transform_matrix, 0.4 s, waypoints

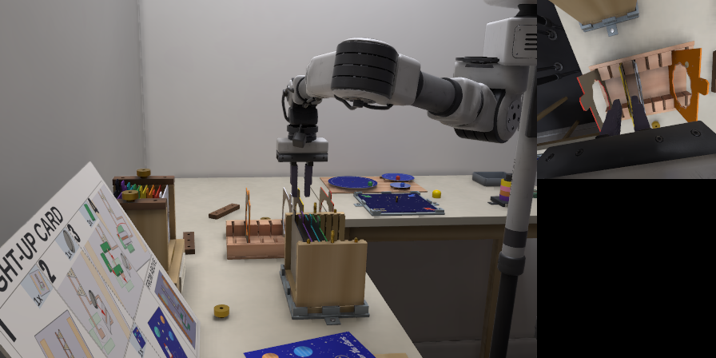R 610 -67 136, 0 0 -100, 96 29 0, 18. Base. Camera 455 1110 454, 19 -95 -24, -98 -19 1
matrix: -0.288 0.958 0.001 0.610 0.958 0.288 0.005 -0.067 0.004 0.002 -1.000 0.136; gripper: 0.018
base: 0.000 0.000 0.000

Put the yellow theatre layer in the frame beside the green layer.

matrix: -0.283 0.959 0.000 0.610 0.959 0.283 0.003 -0.067 0.003 0.001 -1.000 0.136; gripper: 0.002
